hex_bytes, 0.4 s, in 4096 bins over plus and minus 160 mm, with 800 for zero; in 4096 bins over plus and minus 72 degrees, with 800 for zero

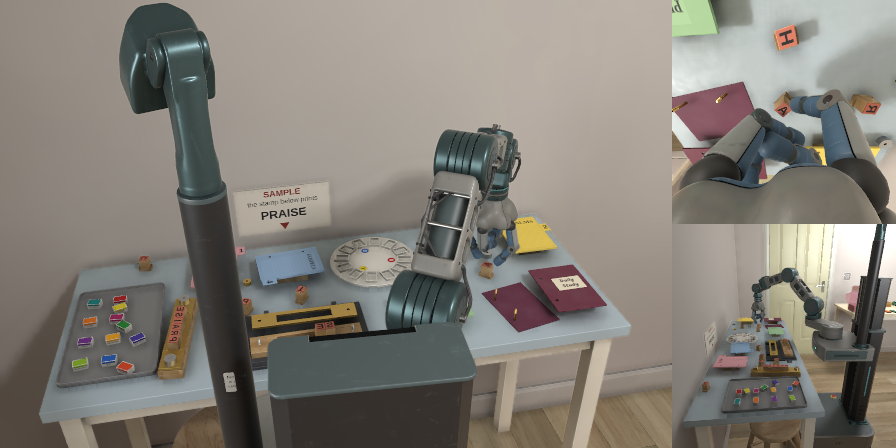R 319 863 1265, 0 100 0, 60 1 80, 0, tips 0 23 129, 24 0 157, 0 -17 95, -24 0 158. Base. Camera 920, -2 52 86, 100 4 0

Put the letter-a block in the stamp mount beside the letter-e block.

7FD8048FA800800800FF28008008008008008008008097F4800800800800800800
